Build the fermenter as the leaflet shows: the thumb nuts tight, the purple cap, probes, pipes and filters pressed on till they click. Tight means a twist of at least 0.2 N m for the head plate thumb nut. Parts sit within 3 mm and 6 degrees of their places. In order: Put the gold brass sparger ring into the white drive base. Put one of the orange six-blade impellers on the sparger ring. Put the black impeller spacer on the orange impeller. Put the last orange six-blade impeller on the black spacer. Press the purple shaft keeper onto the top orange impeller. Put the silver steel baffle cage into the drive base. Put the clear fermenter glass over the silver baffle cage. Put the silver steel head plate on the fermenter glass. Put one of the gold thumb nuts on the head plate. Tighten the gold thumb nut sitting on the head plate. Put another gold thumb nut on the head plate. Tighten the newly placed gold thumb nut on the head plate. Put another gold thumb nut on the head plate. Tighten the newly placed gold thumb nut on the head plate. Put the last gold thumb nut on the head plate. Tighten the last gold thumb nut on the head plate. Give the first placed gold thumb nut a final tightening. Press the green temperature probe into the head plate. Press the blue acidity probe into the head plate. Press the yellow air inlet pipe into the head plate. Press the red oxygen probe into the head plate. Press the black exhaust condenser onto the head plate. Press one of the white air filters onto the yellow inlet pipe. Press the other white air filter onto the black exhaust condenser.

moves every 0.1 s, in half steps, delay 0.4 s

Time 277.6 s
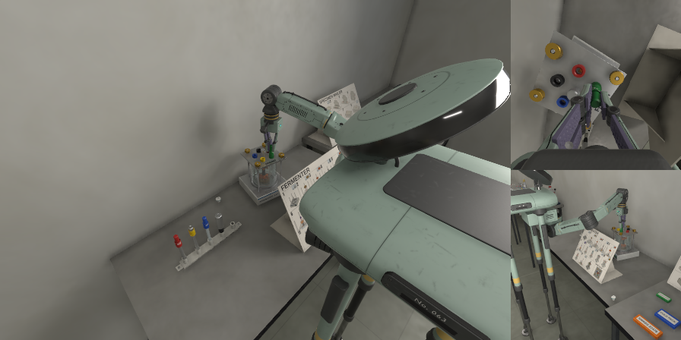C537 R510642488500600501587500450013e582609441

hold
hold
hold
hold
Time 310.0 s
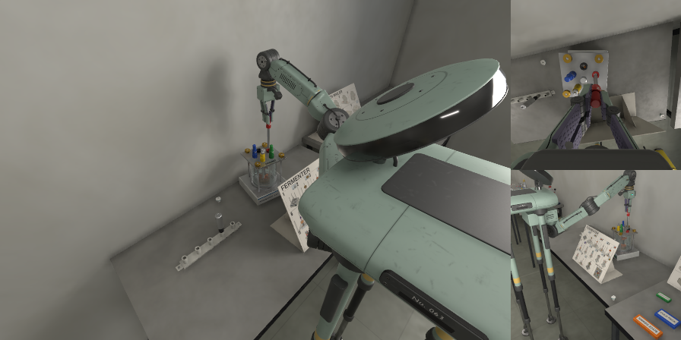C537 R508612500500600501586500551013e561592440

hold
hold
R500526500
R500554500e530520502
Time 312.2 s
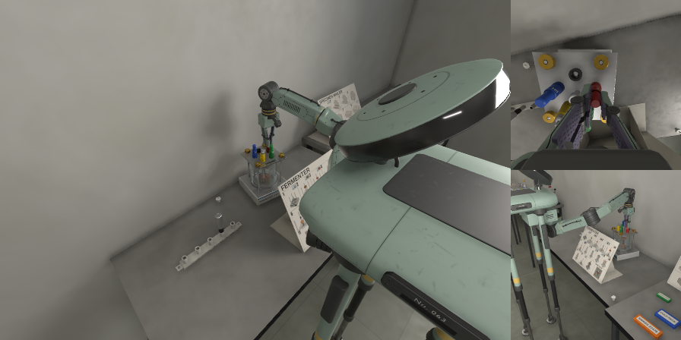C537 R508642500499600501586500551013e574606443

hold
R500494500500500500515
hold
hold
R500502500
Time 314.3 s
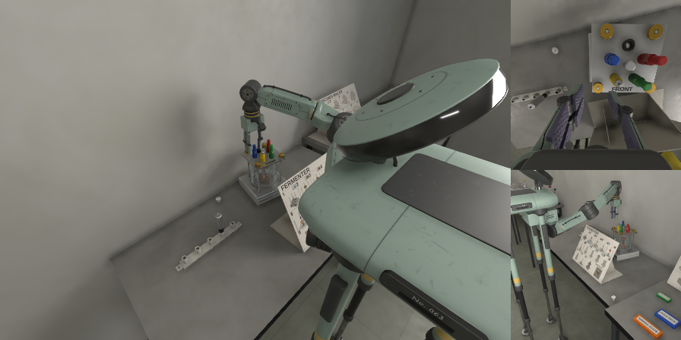C537 R489633471500600501586499551042e570596440

R447542415e457524521
R447542415e451528523
R445542417e448514515
R444542415e443502509
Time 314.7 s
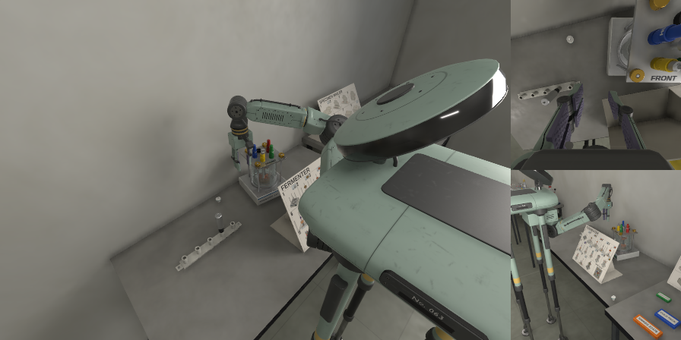C537 R477641453500600501586499551042e565600443

R447544415e434518512
R445544417e426534515
R450540425e432526509
R460530440
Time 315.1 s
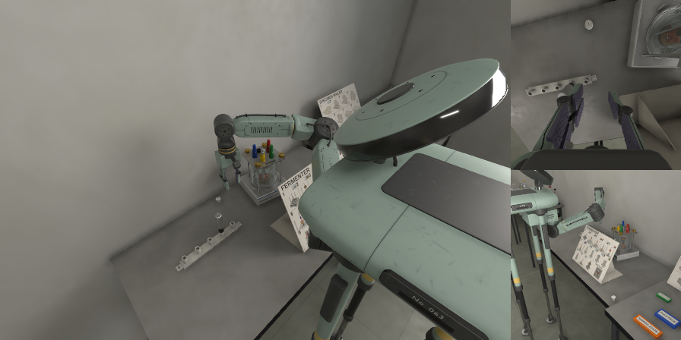C537 R465650435500600500586499551042e555604447

R476518463
R490510485
R498502497
hold
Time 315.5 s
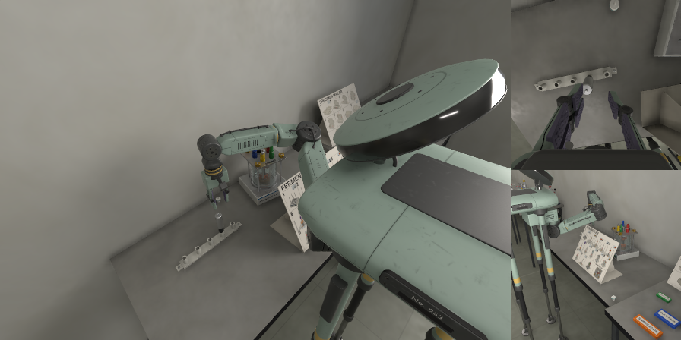C537 R454659418501600500586499551042e540608449

hold
R502536499
R501570497
R502580499
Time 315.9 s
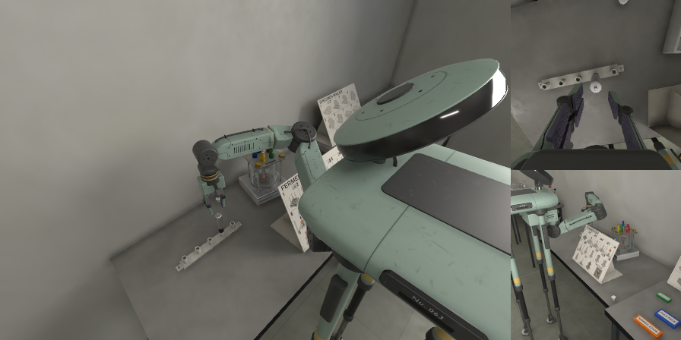C537 R452660415500600500586500551042e535608449

R500568500e498526508
R500542500
hold
hold
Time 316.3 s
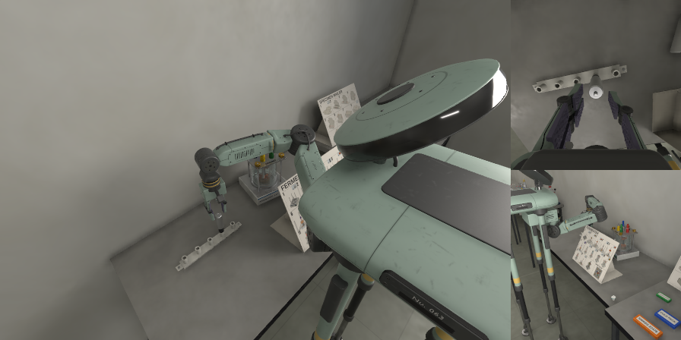C537 R452670414500600500586500551042e535612450

R500498500500500500470
hold
hold
hold
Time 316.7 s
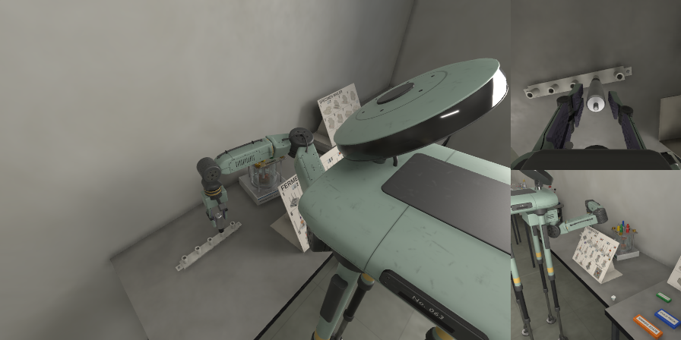C537 R452677414500600500586500551042e535616451

hold
hold
hold
hold
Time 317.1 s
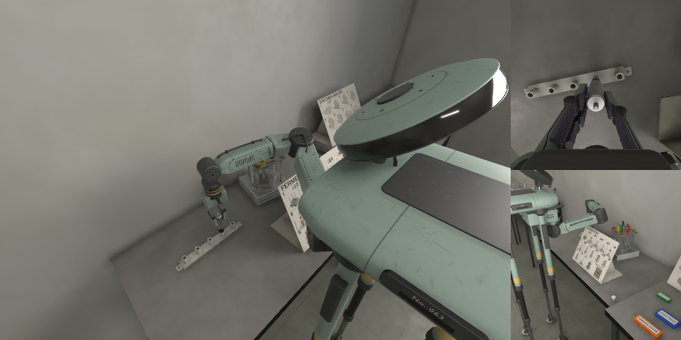C537 R453677414500600500586500551027e535616451

hold
hold
R500462500
R502424506
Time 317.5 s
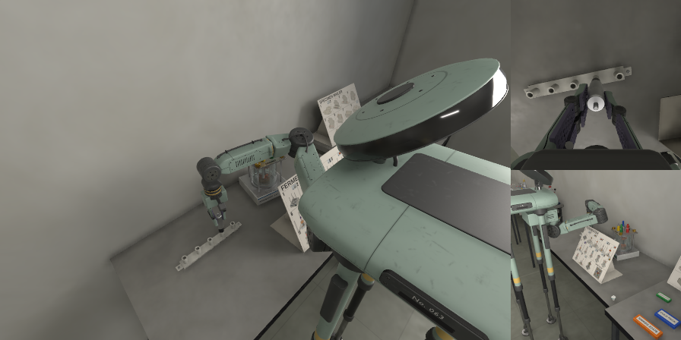C537 R452677414500600500586500551027e535616451

R512408533e524462489
R519416562e541470492
R524426580e544480495
R527430588e543484496
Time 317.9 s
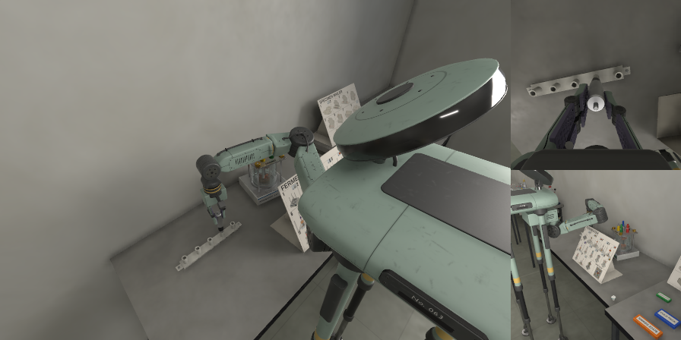C537 R452672415500600500586500551026e535615451

R529432591e537486495
R529434591e530486495
R529436591e524486493
R529438591e519484492
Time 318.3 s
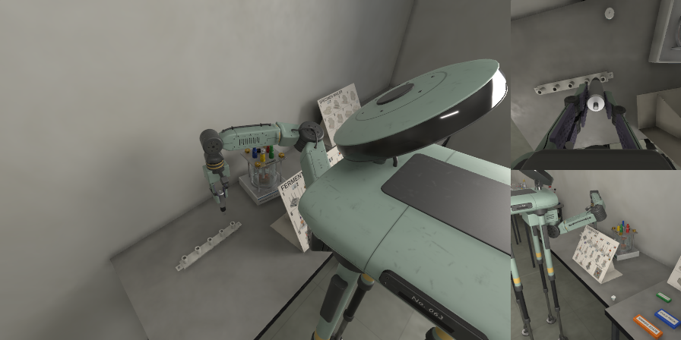C537 R457655428500600499586500551026e542609449

R530438593e512484492
R529440591e504484492
R531442594e499482491
R533444593e492482491
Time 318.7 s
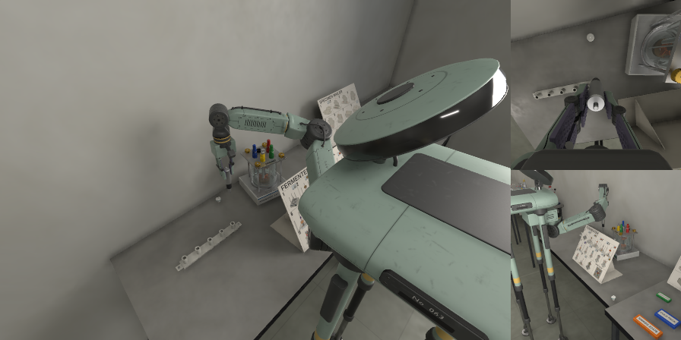C537 R463641447500600499586500551026e549606448

R534446595e483482492
R534450595e479480490
R539454596e477472487
R546464595e478468481
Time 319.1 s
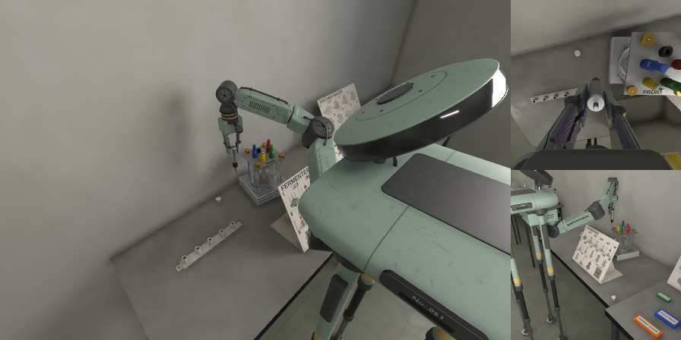C537 R470628468500600499586501551026e550602447

R562484586e498482489
R575506573e522502500
R572524548e545514506
R557532525e553518504
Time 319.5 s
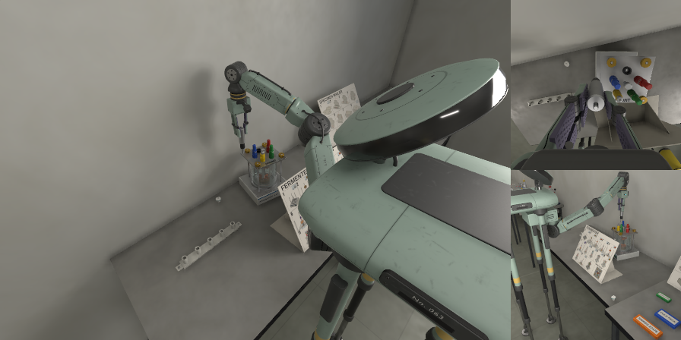C537 R478617488500600498586501551026e546598445

R530522506e536510500
hold
hold
hold
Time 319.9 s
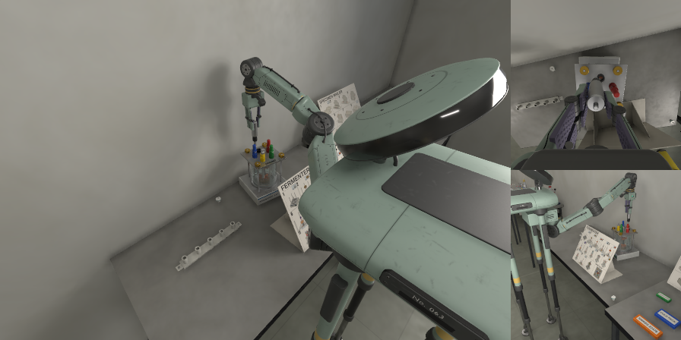C537 R493619501500600500586500551026e549597444

R500506500
R500514500
R500524500
R499526498
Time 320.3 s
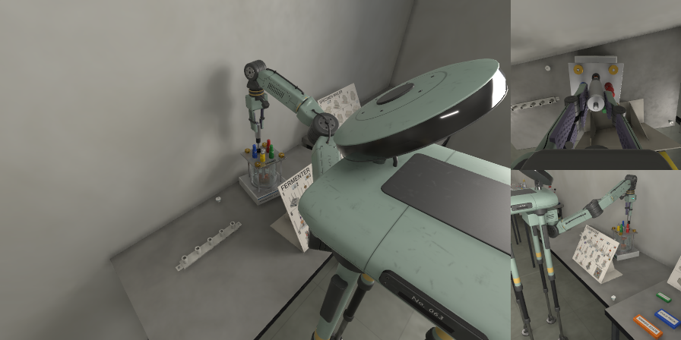C537 R495621501500600500586500551026e554598444

R500516500
R500506500
hold
hold
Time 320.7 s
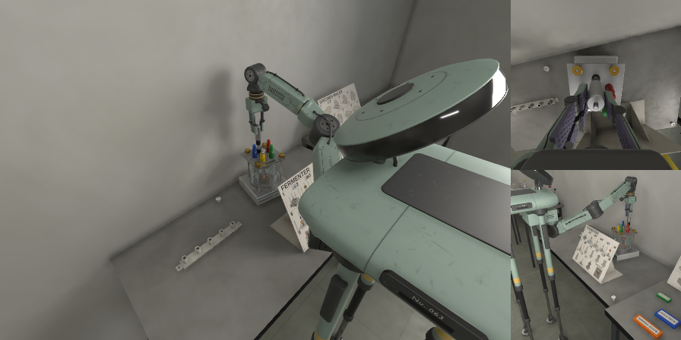C537 R495625501500600500586500551026e555600445

R500514500
R500528500
R500532500
R500528500
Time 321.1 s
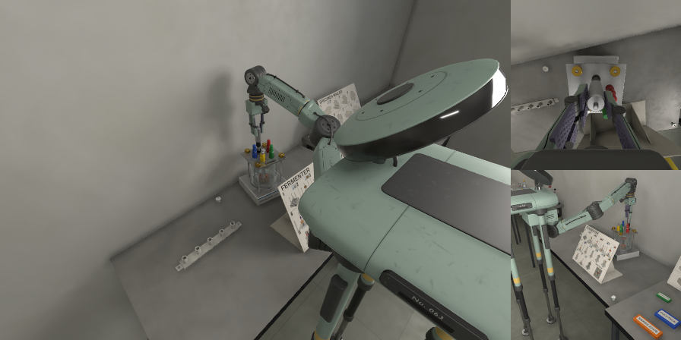C537 R495627501500600500586500551026e556601445

R500526500e513508501
R500536500
R498536501
hold
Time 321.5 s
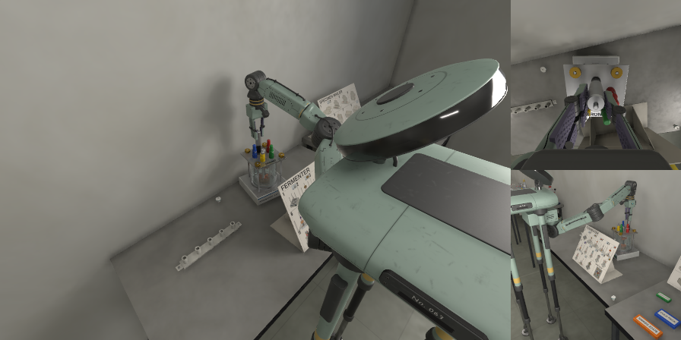C537 R495631501500600500586500551026e558604446

hold
R498516504
R498498504
R498494501
hold
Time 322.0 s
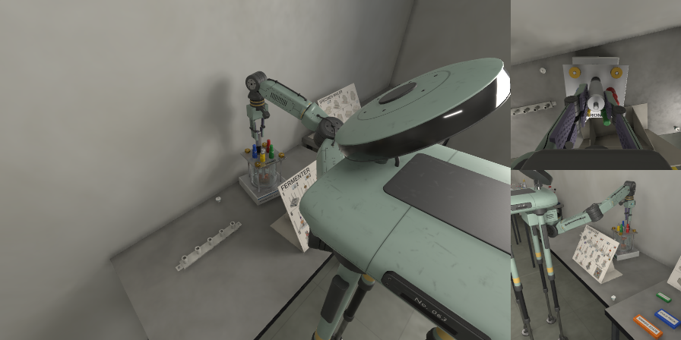C537 R495632501500600502586499551026e560603446

hold
R498494501501500502510
hold
hold
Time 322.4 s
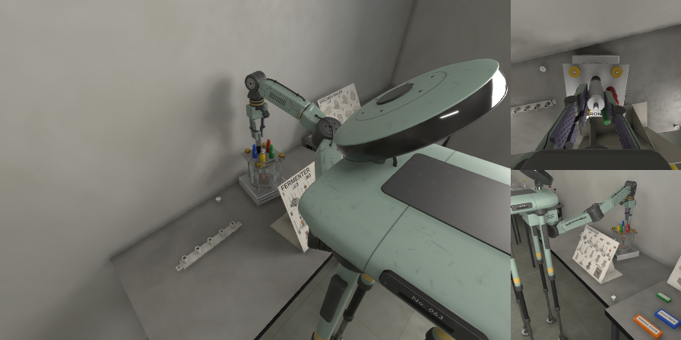C537 R495632501501600499586500551026e558604446

hold
R500480500
R500444500
R485424491500504500505e458460484
